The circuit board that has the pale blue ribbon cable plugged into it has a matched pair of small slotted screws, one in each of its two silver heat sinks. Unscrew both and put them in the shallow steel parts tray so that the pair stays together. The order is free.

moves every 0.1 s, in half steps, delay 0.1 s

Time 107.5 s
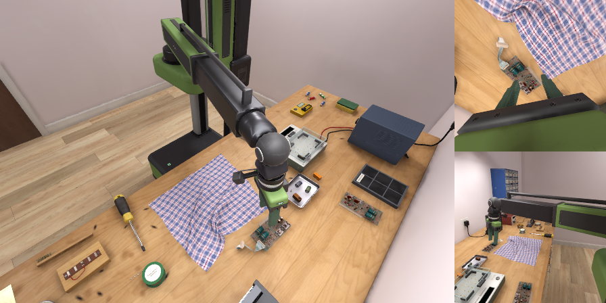C545 R532648336514599498479504598054e513582360

R435482494519584468500
R435478494520584467500
R435474494524584465500
R433472493524584465500
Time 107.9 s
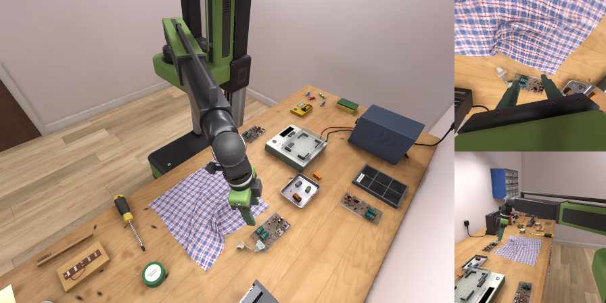C545 R521645334532595497530493595054e492581360

R433468493527582465500
R433466493528580464500
R432462494531578461500
R429458494532578459500
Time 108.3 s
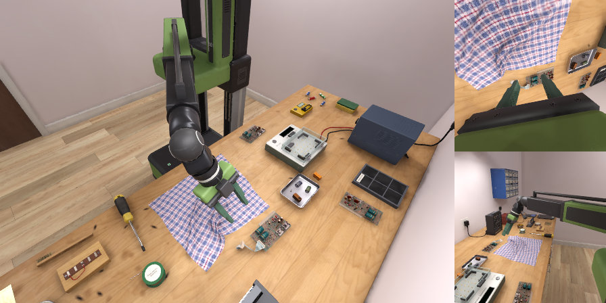C545 R509640333548587491567470567054e472581364

R428456493534578458500
R426454494535576456500
R426452494537574455500
R422450496538570453500
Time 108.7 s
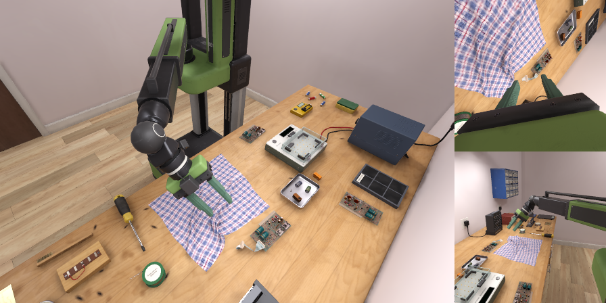C545 R497632332562576481578442523054e454581370

R422446496539570452500
R418444497541568450500
R416442499539566449500
R415440500541562448500
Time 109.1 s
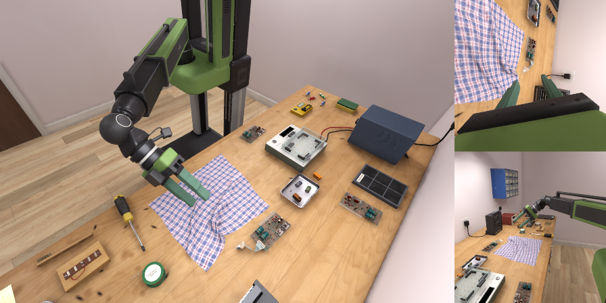C545 R483624332572562469558422477054e437582378

R414438502540560445500
R410436503540558442500
R407436506540558439500
R404436509540554436500
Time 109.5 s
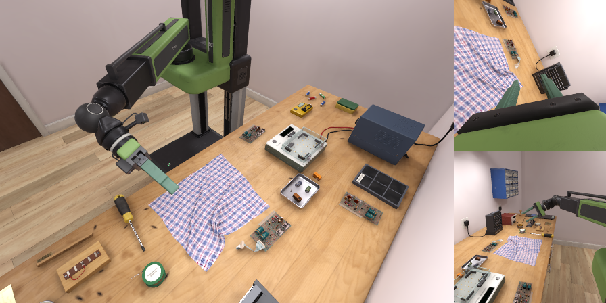C545 R468613332575548455517420443054e422581387

R401436512539552435500
R400434514539550432500
R399434518536548429500
R398432522534544428500
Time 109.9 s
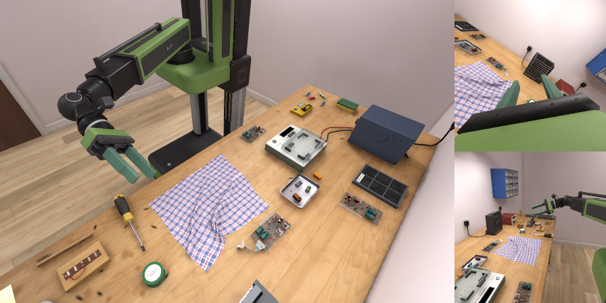C545 R451602334574532440467439428054e409581398

R396434524533540427500
R405440523527534432500
R417450521522528441500
R436460519517522453500
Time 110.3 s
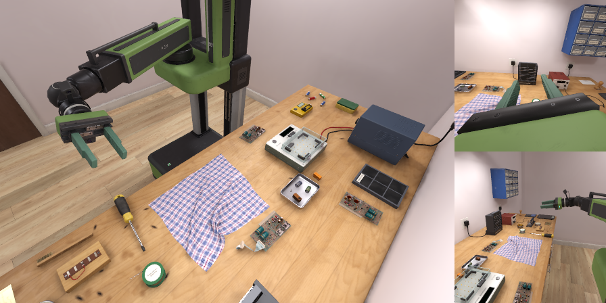C545 R432590338566514426429480433054e396581412

R452472516511516464500
R472482510
R489492503503504491500
R497496500
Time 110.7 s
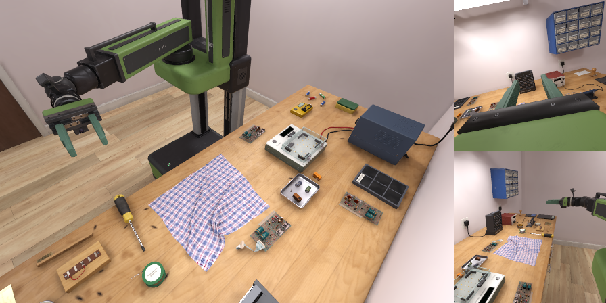C545 R424586341561506421421499439054e394582416

hold
R500498500500500500500
hold
R500506500e500508500
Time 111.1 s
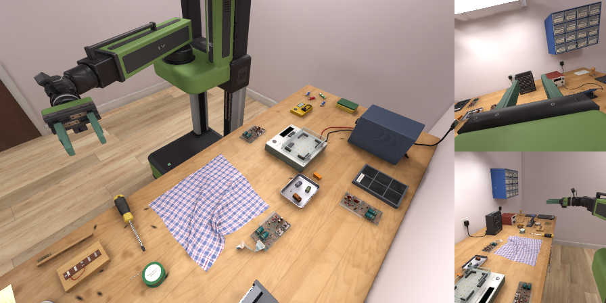C545 R424585341561506421421500439054e394581416

R500516500e500516500
R500528500e500530500
R500540500e499540499
R500552500e499548499
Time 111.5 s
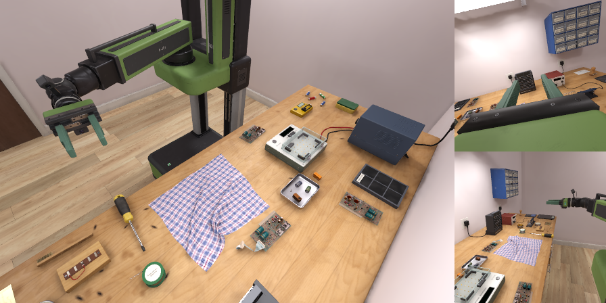C545 R424588341561506421421500439054e394584416

R500562500e499554499
R500570500e499556499
R500568500e499556499
R500564500e499556499
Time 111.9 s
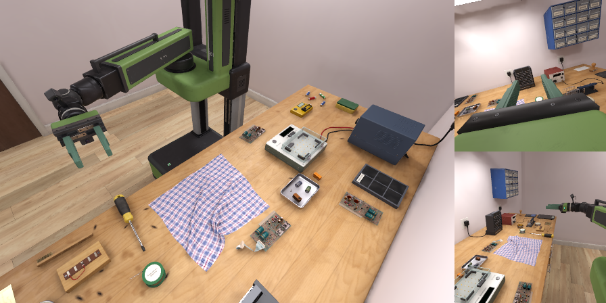C545 R424597341561507421421500439054e394593416

R499562499e499556499
R499562499e499556499
R500560500e500556500
R500560500e500556500
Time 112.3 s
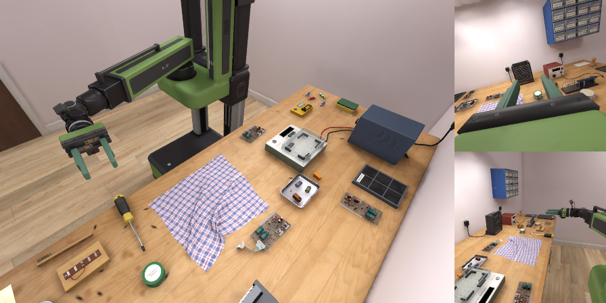C545 R424608341561508421421500439054e394603416

R500558500e500556500
R500562500e500556500
R500560500e500556500
R500562500e500556500
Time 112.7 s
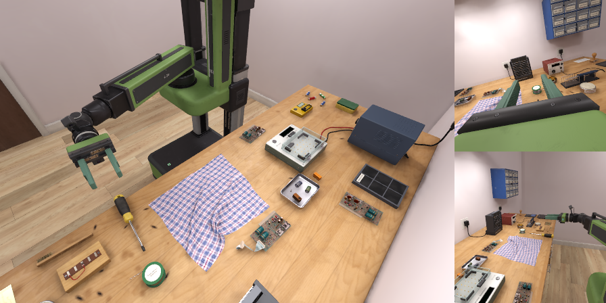C545 R424618341561507421421500439054e394613416

R500560500e500556500
R500560500e500556500
R500560500e500556500
R500560500e500556500
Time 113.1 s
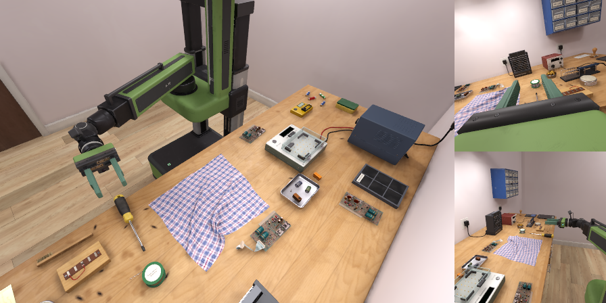C545 R424628341561507421421500439054e394623416

R500558500e500556500
R500550500e500556500
R500540500e500548500
R500526500e499532499
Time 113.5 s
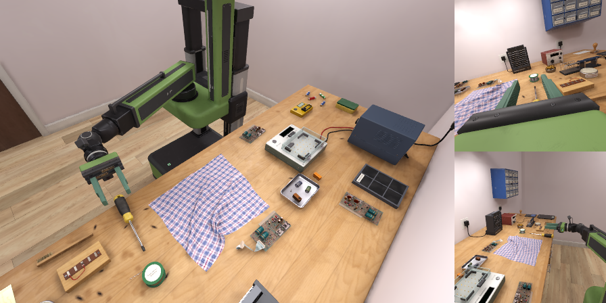C545 R424637341561507421421500439054e394633416

hold
hold
hold
hold
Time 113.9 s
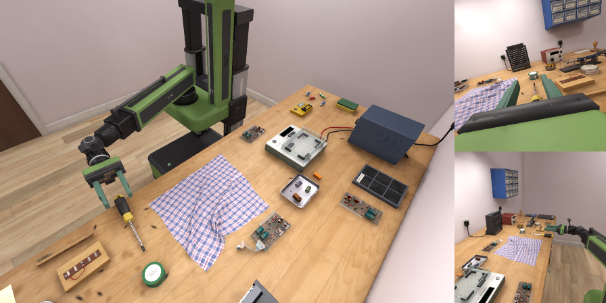C545 R424641341561506421421500439054e394637416

R499506499e499506499
R499522499e499520499
R500540500e500538500
R500558500e500550500
R500566500e500556500
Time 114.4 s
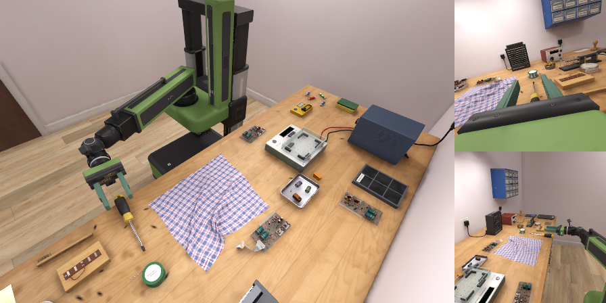C545 R424644341561506421421500439054e393639416

R500568500e500556500
R500562500e500556500
R500550500e500556500
R500530500
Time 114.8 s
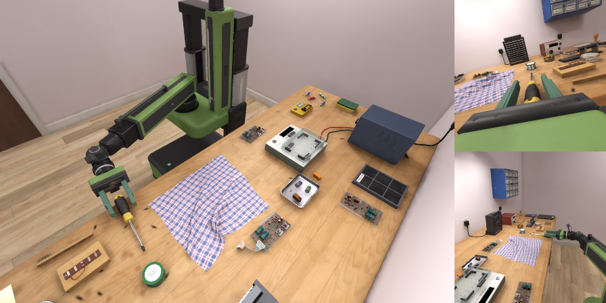C545 R424654341561507421421500439054e394649416

hold
hold
hold
R500500500500500500460
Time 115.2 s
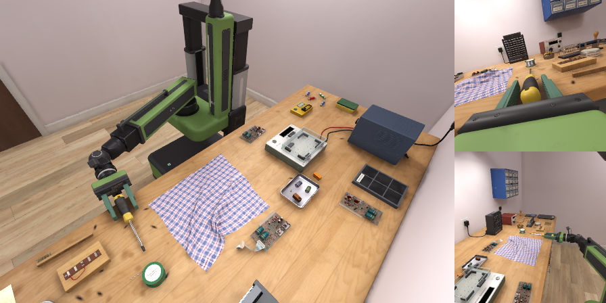C545 R424658341561506421421500439054e394654416

R500500500500500500460
R500500500500500500460
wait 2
R500500500500500500460
R500500500500500500490
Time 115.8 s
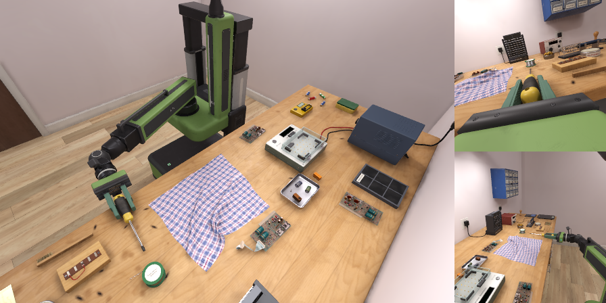C545 R424658341561506421421500439033e394654416

R500500500500500500490
R500500500500500500490
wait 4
R500498500
R500488500e499488499
R500476500e499478499
R500472500e499474499
hold
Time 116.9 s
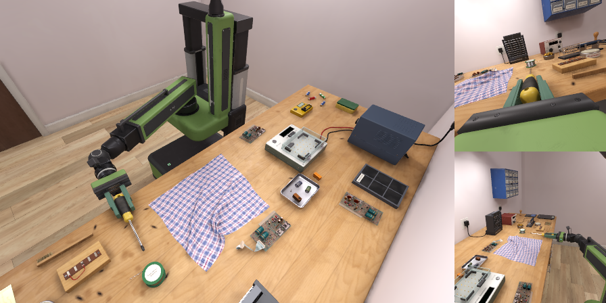C545 R424656341561506421421500439033e394651416

hold
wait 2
R500496500
R500492500e499494499
R500484500e499486499
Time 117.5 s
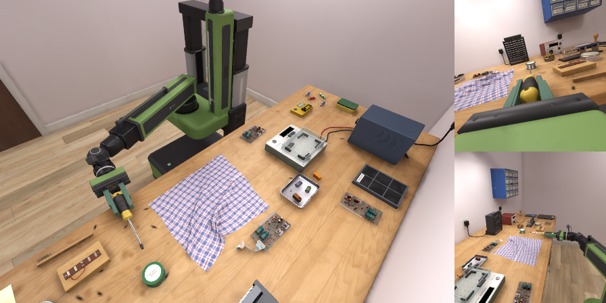C545 R424654341561506421421500439033e394650416

R499476501e499476499
R499468501e499470499
R499460499e499462499
R499452499e499454499
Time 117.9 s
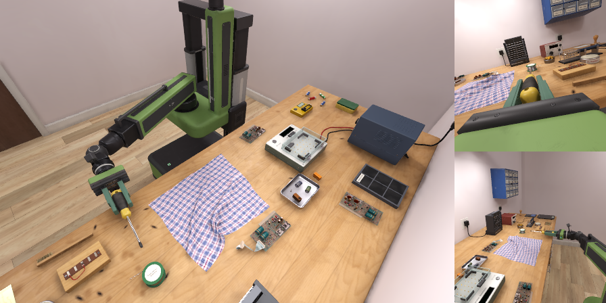C545 R424651341561506421421500439033e394647416

R500444500e499448499
R500438500e500446500
R500432500e500444500
R500430500e500444500
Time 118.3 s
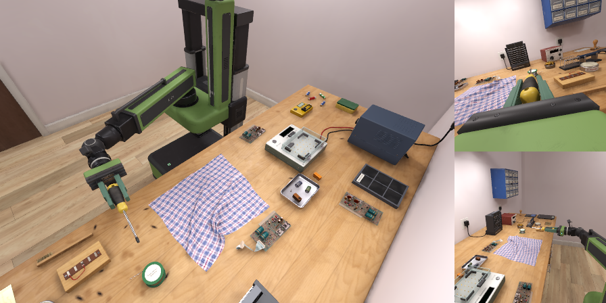C545 R424642341561506421421500439033e394638416

R500432500e500444500
R500434500e500444500
R500438500e500444500
R500438500e500444500
